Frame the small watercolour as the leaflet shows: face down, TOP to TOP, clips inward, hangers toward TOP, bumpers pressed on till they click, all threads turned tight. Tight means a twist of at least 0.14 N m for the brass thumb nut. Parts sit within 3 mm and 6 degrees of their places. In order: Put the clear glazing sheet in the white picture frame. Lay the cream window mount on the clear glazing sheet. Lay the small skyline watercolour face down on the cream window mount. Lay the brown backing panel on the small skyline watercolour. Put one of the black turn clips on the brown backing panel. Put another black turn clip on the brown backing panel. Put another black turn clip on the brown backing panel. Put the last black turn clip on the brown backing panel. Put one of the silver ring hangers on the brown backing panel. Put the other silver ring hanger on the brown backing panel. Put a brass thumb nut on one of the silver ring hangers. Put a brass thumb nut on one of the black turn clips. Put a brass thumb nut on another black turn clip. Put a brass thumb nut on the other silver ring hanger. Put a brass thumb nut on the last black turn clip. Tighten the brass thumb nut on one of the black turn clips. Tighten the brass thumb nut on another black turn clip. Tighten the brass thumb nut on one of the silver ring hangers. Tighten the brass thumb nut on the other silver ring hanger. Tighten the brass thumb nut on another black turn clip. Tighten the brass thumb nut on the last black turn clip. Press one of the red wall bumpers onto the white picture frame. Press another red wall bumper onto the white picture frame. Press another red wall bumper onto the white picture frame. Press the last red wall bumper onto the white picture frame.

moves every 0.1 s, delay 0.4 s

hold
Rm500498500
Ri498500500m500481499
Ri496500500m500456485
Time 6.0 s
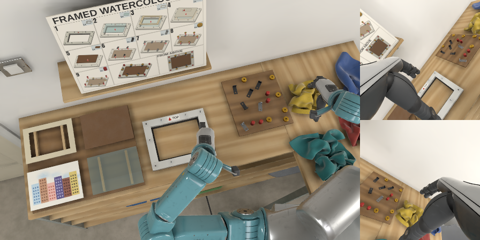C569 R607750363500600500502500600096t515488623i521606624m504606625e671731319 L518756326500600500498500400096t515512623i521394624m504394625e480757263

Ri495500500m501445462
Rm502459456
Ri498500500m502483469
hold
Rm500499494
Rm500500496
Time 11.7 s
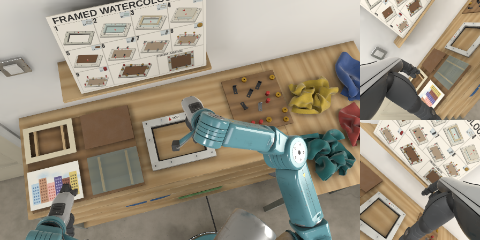C569 R505729339500600500475500597072t515488623i516605624m506544575e570724314 L421744276492600494505494400096t515512623i521394624m504394625e414734197

L495540508494536509500e489527516
L500540512495540510500e490525519
L506538516496543511500e490523523
L510535519497545511500
L514532522498547511500e492519531
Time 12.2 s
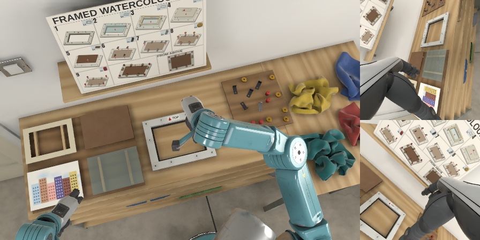C569 R505729339500600500475500597072t515488623i516605624m506544575e570724314 L414763276475597492458482411096t515512623i521394624m504394625e408749200

Re501499499 L518529523498548512500e495514533
L521525524499548512500e496508533
L523521524499551513500e498503535
L523518522498548512500e499499532
L522515518498544512500e501496530
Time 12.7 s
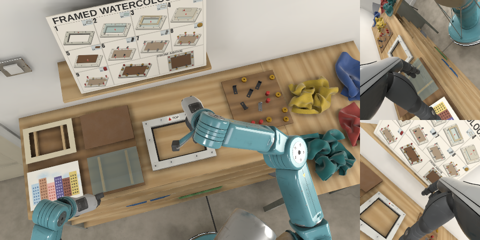C569 R505729339500600500475500597072t515488623i516605624m506544575e570724314 L418782286459590515412464469096t515512623i521394624m504394625e404760212

L521513516498541511500e502494527
L518511514498537510500e503493524
L516508511497533509500e503492521
L513506508497529508500e504492519
L510505506497524507500e503490513
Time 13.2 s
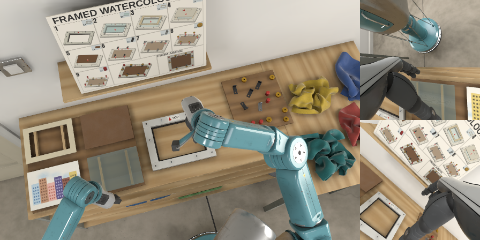C569 R505729339500600500475500597072t515488623i516605624m506544575e570724314 L430792299466582546428445543096t515512623i521394624m504394625e403762229

L508504504498519506500e503493511
L506502503498514504500e502495508
L503502502499508502500e502496505
L501501501499503501500
hold
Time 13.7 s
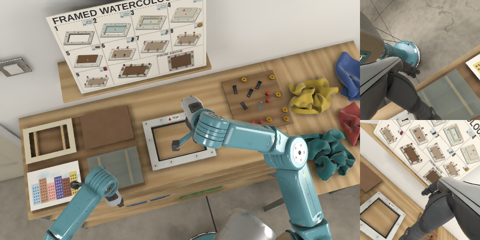C569 R505729339500600500475500597072t515488623i516605624m506544575e570724314 L438795304482581556470441575096t515512623i521394624m504394625e405757240

hold
R511509502500496500500t500501500i500499500e517506510 L500514500t500499500i500501500m500501500
R523519504500492500500t500506502i500494502e537509518 L499528500t500494501i500506501m500507500
R536530507500487500500t500511501i500489501e559512521 L500540500t500488501i500511501m500512500
R544537507500484500500t500515501i500485501e571513517 L500544500501500500500t500485501i500514501m500512500
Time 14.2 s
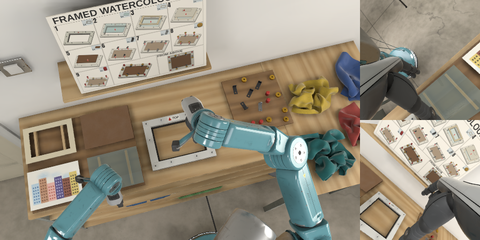C569 R505729339500600500475500597072t515488623i516605624m506544575e570724314 L439796305485581557480441579096t515512623i521394624m504394625e406756243

R550542507499482500500i500488500e574527515 L500538499t500487500i500512500m500512500
R552543507499481500500t500510500i500490500e568537511 L500527499t500488500i500511500m500512500
R552544508499481500500t500511500i500488500e567545504 L500514500t500487500i500511500m500512500
R552544508499481500500t500512500i500489500e564544495 L500505500t500487500i500511500m500512500
R552544508499481500500t500510500i500489500e559545488 Lt500489500i500512500m500512500
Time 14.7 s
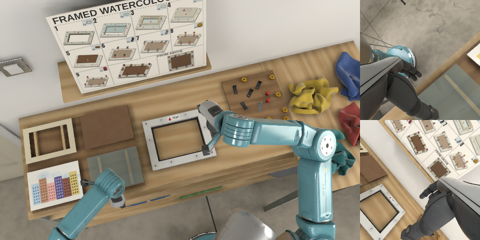C569 R522742341500600501456499590051t515501625i516591626m506544575e592729321 L439813305485581557480441578076t515498625i521408626m504406625e405761241

R552543508499481500500t500509500i500488500e555544481 Lt500491500i500512500m500512500
R552545509499481499500t500509500i500488500e552539474 Lt500491500i500512500m500512500
R552544509500480499500t500510500i500494500e549530467 Lt500492500i500506500m500505500
R552544508500480500500t500511500i500494500e543523464 Lt500497500i500504500m500504500
R552544508500481500500t500507498i500491498m500500499e536517464 Lt500501500m500501500
